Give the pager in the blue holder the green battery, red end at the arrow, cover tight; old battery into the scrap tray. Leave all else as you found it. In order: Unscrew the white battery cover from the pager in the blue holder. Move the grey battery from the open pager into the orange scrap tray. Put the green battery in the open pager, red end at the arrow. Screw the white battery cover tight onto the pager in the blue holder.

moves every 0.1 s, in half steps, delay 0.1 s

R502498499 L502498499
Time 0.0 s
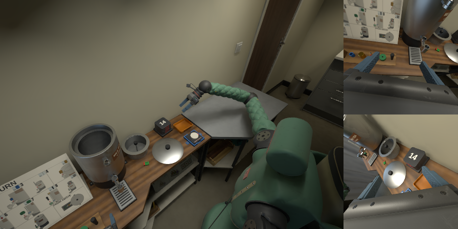C542 R518689468428561468491537593110e666709522 L426691295456558568584501554110e508744186

R502496499 L502496499
R503492501e491500501 L502490499e497494502
R503484501e493492500 L502484499e497486502
R503478498e491486501 L504478500e499480503
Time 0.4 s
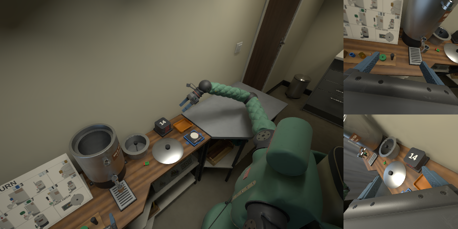C542 R518687468428562468491537593110e666707522 L426689295456559568584501554110e507743186

R503472498e491480501 L504472500e498474504
R502466499e491474501 L502464499e497468502
R503460501e489470502 L502460499e497462502
R503454501e488468500 L502454499e497456502
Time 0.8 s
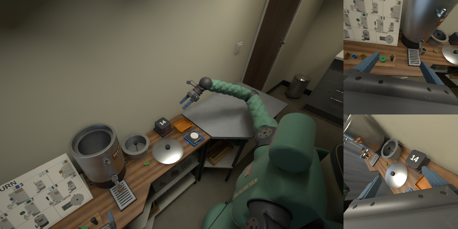C542 R518680468428562468491537593110e665700522 L426682295456558568584501554110e507736185

R502450499e487466501 L502450499e494452501
R502446499e483466503 L502446499e492450502
R502450499e487468501 L502450499e494454501
R503456501e491466501 L502456499e497458502
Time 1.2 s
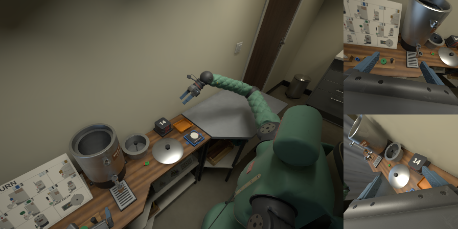C542 R518670468428562468491537593110e664691522 L426672295456559568584501554110e507725185

R503458501e491466501 L502458499e498460504
R503454501e489466502 L504454500e497458502
R502456499e489468502 L504456500e497458502
R502456499e491468501 L502456499e497458502
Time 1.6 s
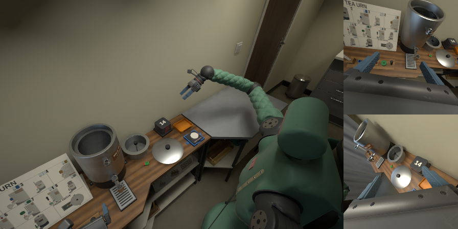C542 R518661468428562468491537593110e664682522 L426663295456559568584501554110e507716185

R502456499e491466501 L502454499e495458503
R504458500e491466501 L502456499e495460503
R504462500e493470500 L502464499e498464504
R502458499e491468501 L502458499e498460504
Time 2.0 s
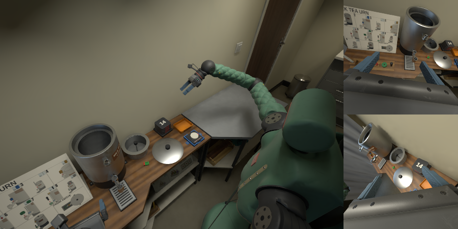C542 R518652468428562468491537593110e665673522 L426654295456559568584501554110e507708185

R502454499e489466502 L503454498e497456502
R503454501e489466502 L503454498e497456502
R503458501e491466501 L503456501e497458502
R502456499e489466502 L503454501e495458503
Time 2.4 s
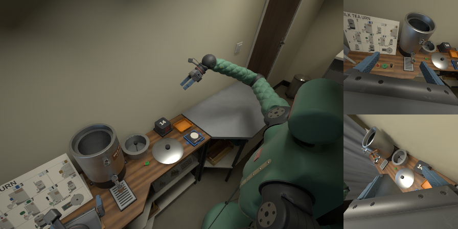C542 R518643468428562468491537593110e665664522 L426645295456558568584501554110e507698185

R503456498e487468501 L503456498e495458503
R503456498e488470500 L502458499e497458502
R503458501e491468501 L502458499e498460504
R503454501e491464501 L503454498e496458505
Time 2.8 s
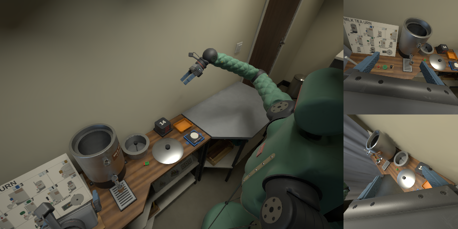C542 R518634468428562468491537593110e665655522 L426636295456559568584501554110e507689185

R504452500e489464502 L503452498e495454503
R503456498e488466500 L502454499e497456502
R502456499e488468500 L502456499e497458502
R502454499e487466501 L503454501e495456503
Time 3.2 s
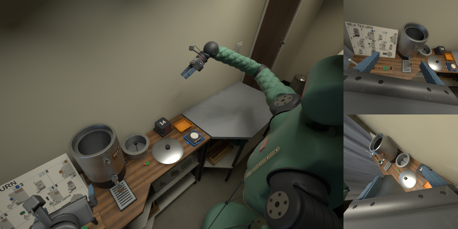C542 R518624468428562468491537593110e665645522 L426626295456558568584501554110e507680185

R503454501e488466500 L504454500e495456503
R503454501e489466502 L503454498e497456502
R504454500e489466502 L503454498e497456502
R503458498e489468502 L502456499e495458503
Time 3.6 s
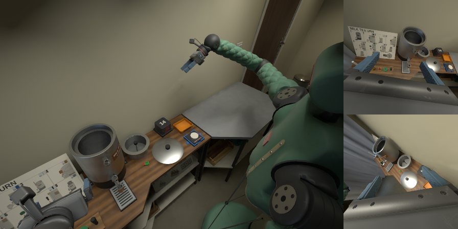C542 R518615468428562468491537593110e665636522 L426616295456559568584501554110e507670185

R502458499e488470500 L502458499e495460503
R503458501e487470501 L502458499e495460503
R503458501e488470500 L503458498e495460503
R504458500e488468500 L503458498e495460503
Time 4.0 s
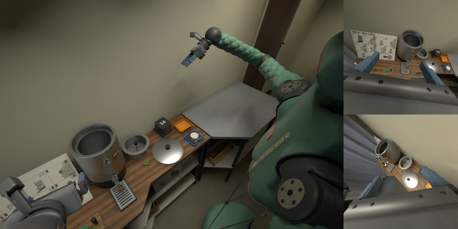C542 R518606468428562468491537593110e665627522 L426608295456559568584501554110e507662185

R503460498e488470500 L504460500e495460503
R503458498e487472501 L504458500e495460503
R502458499e487472501 L502458499e495458503
R503458501e487470501 L502458499e496460505
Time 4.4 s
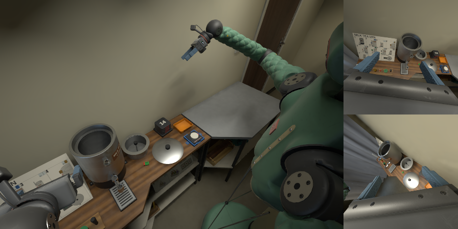C542 R518597468428562468491537593110e665619522 L426599295456559568584501554110e507653185

R503460501e491466501 L502460499e498460504
R504466500e496466500 L503466498e500464504
R503474498e493476500 L503474498e500474504
R503480498e488490500 L504478500e494482506
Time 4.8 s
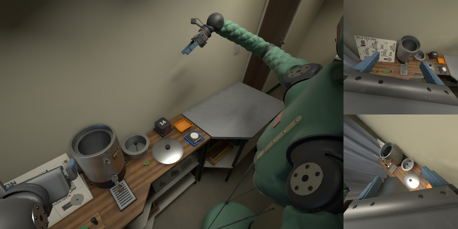C542 R518590468428561468491537593110e666610521 L426592295456559568584501554110e508646185

R504486500e487500501 L503486501e493488504
L502492499
hold
hold
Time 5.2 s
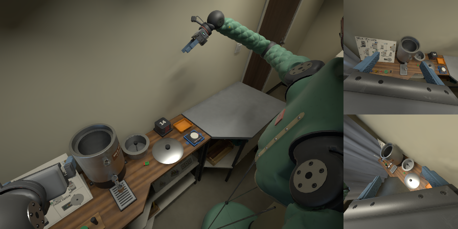C542 R518589468428562468491537593110e666608521 L426591295456559568584501554110e508645185

hold
R503496498 L504496500
L506498506501502502500
L506500515503506501500
L509504527504510500500e489498509
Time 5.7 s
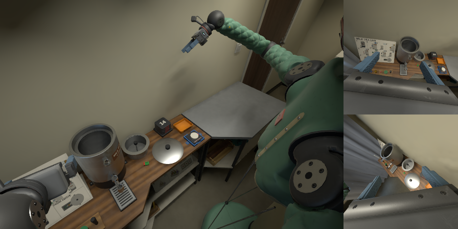C542 R518589468428562468491537593110e666609521 L427591297457558569585501552110e507645186

L513506539505514501500e490496506
L519508549505518501500e485500511
L523510560508520502500e482504517
L527510570513522502500e482506520
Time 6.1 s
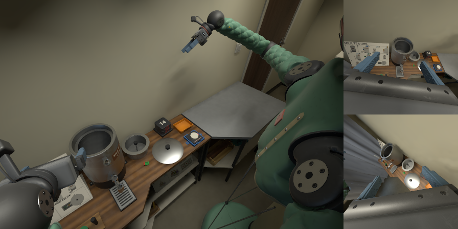C542 R518589468428562468491537593110e666609521 L430594308466554577591500541110e506645188

L533512578514526501500e481508523
L539514584516528500500e478508526
L543512591519530501500e477508527
L550512594521530500500e474510531
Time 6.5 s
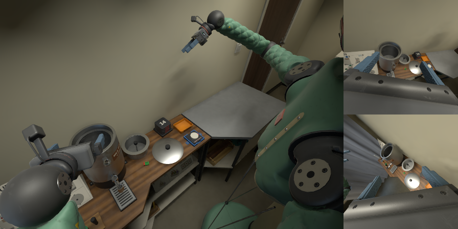C542 R518589468428562468491537593110e666608521 L437597327483544588598496521110e502646191

L552510594522530499500e472510532
L557510594526530497500e473512534
L560510595528528496500e473512537
L562510596529524495500e470510540
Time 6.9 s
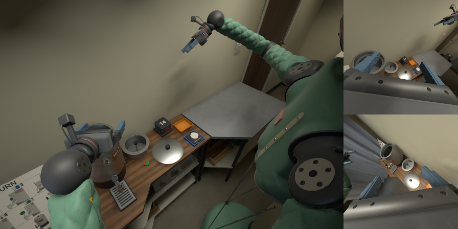C542 R518589468428562468491537593110e666608521 L449600348504528596600492498110e497647197

L562510596530522492500e468510541
L562510591529520490500e470510543
L560514588528514488500e471508545
L555518584526510485500e470506543
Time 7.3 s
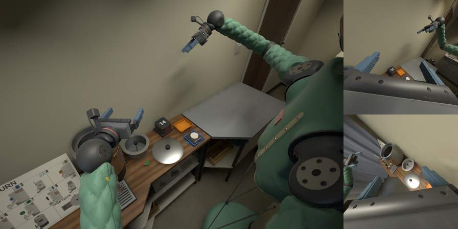C542 R518589468428562468491537593110e666608521 L461604369519506598598487482110e491648204

L551524579522506482500e468506544
L545532578519502482500e469504546
L540540574515496482500e471502545
L536550569510492481500e471500542
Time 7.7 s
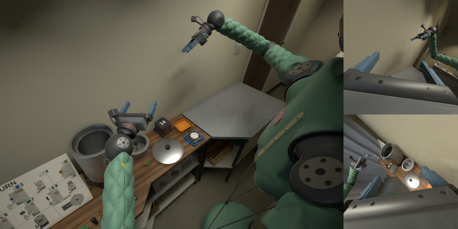C542 R518589468428562468491537593110e666608521 L471611386520489597595477478110e485647212

L533560564503490482500e471498545
L530566559498486485500e470492543
L529574555495484487500e468486541
L525578548489482488500e467480542
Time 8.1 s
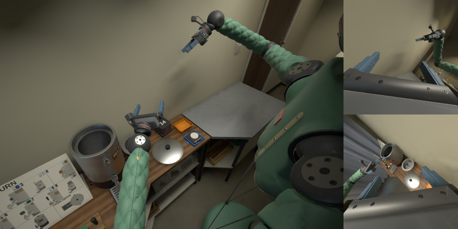C542 R518589468428562468491537593110e666608521 L478625400509486599593466487110e479646220

L524586542482480492500e464474542
L524584533477480497500e464470542
L522586522473480502500e465464539
L520590511470480504500e465460539
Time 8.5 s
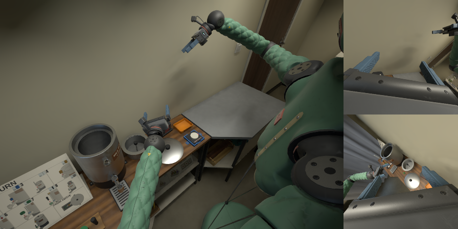C542 R518589468428562468491537593110e666608521 L482645409493502600592462507110e472640228

L518592499468482505500e467460535
L516594488466484506500e471462533
L514590480465486507500e472462532
L512584472463490508500e475462528
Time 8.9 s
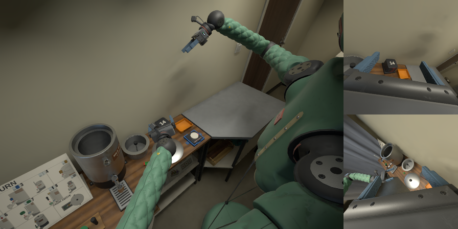C542 R518589468428562468491537593110e666608522 L486666407480526594592471527110e467633234

L510580466464492509500e477462527
L508574463466492508500e478466526
L508568458468492509500e482470524
L506558459472494507500
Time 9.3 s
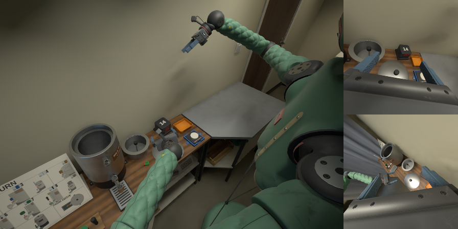C542 R518589468428562468491537593110e666609522 L487683400472547584591486539110e463627238

L505550460473496506500
L505540465478498506500
L503530468481498507500
L502520476486498504500e490482519
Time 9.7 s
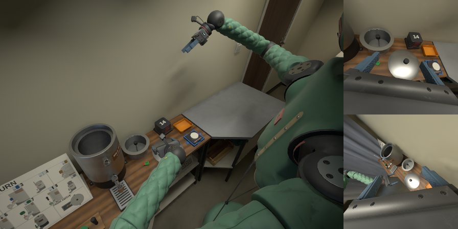C542 R518589468428561468491537593110e666608522 L488692392467559574591497542110e462623239

L502514483489498502500
L501506490
hold
hold
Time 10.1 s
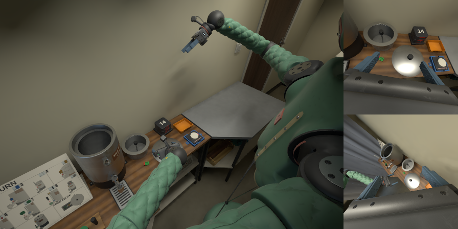C542 R518589468428561468491537593110e666608522 L488695390466562571590500543110e461621241

hold
hold
hold
L502496496
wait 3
R508528493495506491468 L512512516503500501460
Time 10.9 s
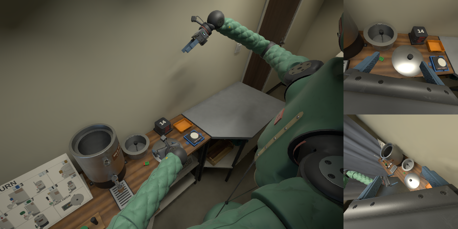C542 R518589468428561468491537593110e666608522 L488694390466562571590500543110e461621241

R515562487489514481500 L523528540504500502460
R520590484487522473500 L531538558506500503460
R524612481484528468500 L534544563507500505460
R526620478483530466500 L530538552506500503476
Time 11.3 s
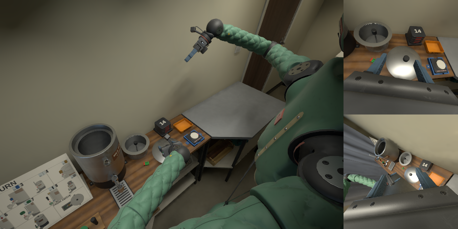C542 R522609466436571472513546588078e670608521 L494703402465559573590500543058e461633253

R526616478485530467500 L521524536
R527618475487532466500 L512512516503500501500
R528616477488534468500
R528618477490536467500
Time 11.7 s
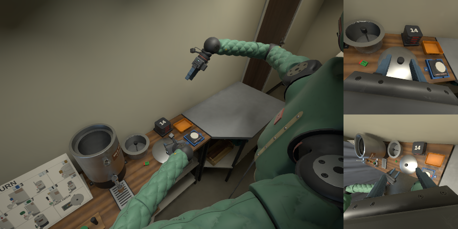C542 R527635461449583478545548575078e670613520 L497706407465557574590500543050e462638258

R526614478491536468500
R526616480494536469500
R527620479495538471500
R527614479497538471500
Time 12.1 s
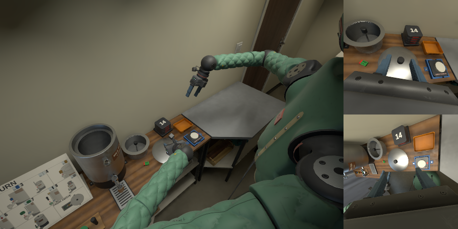C542 R533661457464592484573538556078e666623518 L497706407465557574590500543050e462638258

R529616478497540471500e466564485
R527616479500542472500e468566484
R527616479502542471500
R527610479503540473500
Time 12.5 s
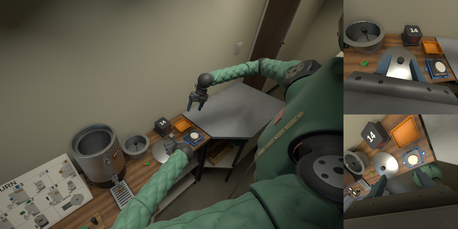C542 R538687453481598492593521529078e661637515 L497706407465557574590500543050e462638258

R527612479505540476500
R524610481507536480500
R522608482505532481500
R516588488504524486500
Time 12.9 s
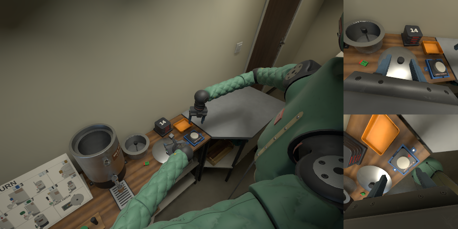C542 R544713450496600498600504502078e657652509 L497706407465557574590500543050e462638258

R509566492505514493500
R506546494502506496500
R502534496
R501518497
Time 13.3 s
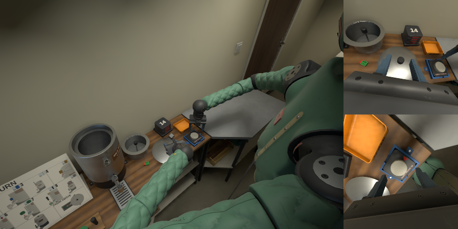C542 R545725449500600500600500496078e657658505 L497706407465557574590500543050e462638258

R501506497e491502501
hold
hold
hold
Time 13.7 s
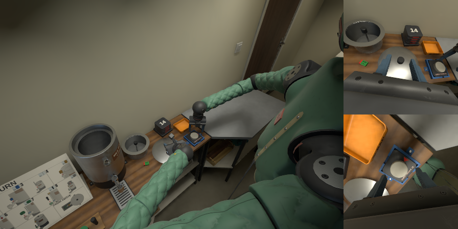C542 R545726449500600500600500496078e657658506 L497706407465557574590500543050e462638258

hold
hold
R502494496
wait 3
R497512495500532500500
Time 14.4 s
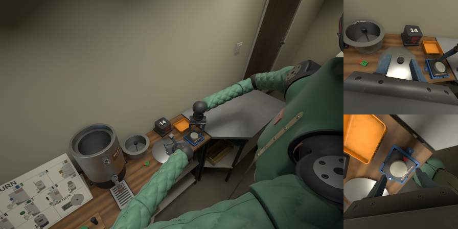C542 R545726449500600500600500496078e657657506 L497706407465557574590500543050e462638258

R493530492501564502500
R492540491503574501500
R495542491502572499500
R497538495500560500500
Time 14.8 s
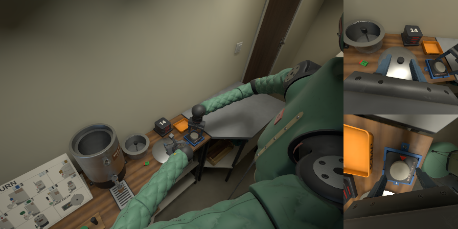C542 R543734447500600500585500447078e658667499 L497706407465557574590500543050e462638258

R501532497500544500470
R500516500500522500500
R502504499500508500500
R501496497
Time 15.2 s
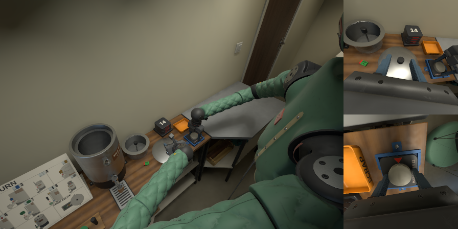C542 R543739448500600500572500430058e659671496 L497706407465557574590500543050e462638259

hold
hold
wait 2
R502496496500472500500
R502496496500440500500e478476522
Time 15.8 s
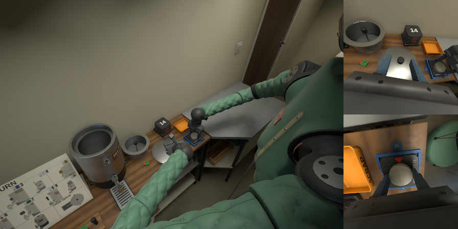C542 R543739448500600500577500436058e659671496 L497706407465557574590500543050e462638258

R502496496500412500500
R502496496500392500500
R502496496500384500500
R502496496500384500500
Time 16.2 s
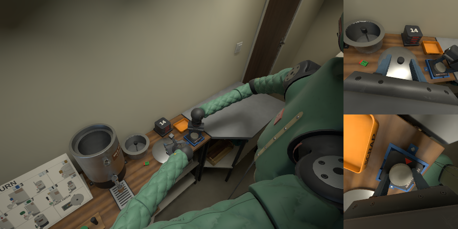C542 R543739448500600500600500504058e655663503 L497706407465557574590500543050e462638258

R501496495500382500500
R501496495500382500500e472466523
R501496495498386501500
R501496495498384501500
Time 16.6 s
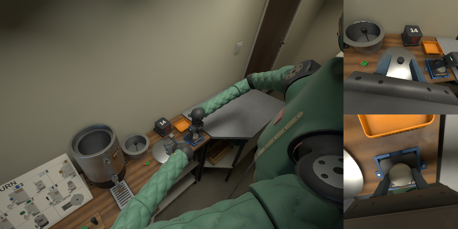C542 R543739448500600500561500580058e650655508 L497706407465557574590500543050e462638258

R502496496500384500500
R502496496500386500500
R502496496500386500500e472474516
R502496496499386498500
